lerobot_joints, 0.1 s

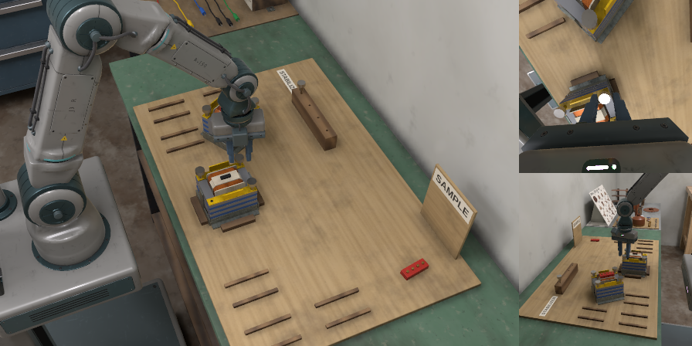R joints 0 16 6 122 -2 41 113, 462 34 119, 0 0 -100, 96 -27 0, 28. Torso joints 456. Base. Camera 144 -849 1138, 25 61 -76, 92 -39 -1
{"j1.pos": 0.0, "j2.pos": 16.5, "j3.pos": 5.6, "j4.pos": 122.3, "j5.pos": -2.3, "j6.pos": 41.1, "j7.pos": 112.8, "grip.pos": 25, "t1.pos": 456.5, "forward.pos": 0.0, "left.pos": 0.0, "turn_left.pos": 0.0}

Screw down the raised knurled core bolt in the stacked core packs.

{"j1.pos": 5.3, "j2.pos": 16.7, "j3.pos": 11.5, "j4.pos": 122.3, "j5.pos": -4.7, "j6.pos": 41.2, "j7.pos": 83.0, "grip.pos": 25, "t1.pos": 456.5, "forward.pos": 0.0, "left.pos": 0.0, "turn_left.pos": 0.0}
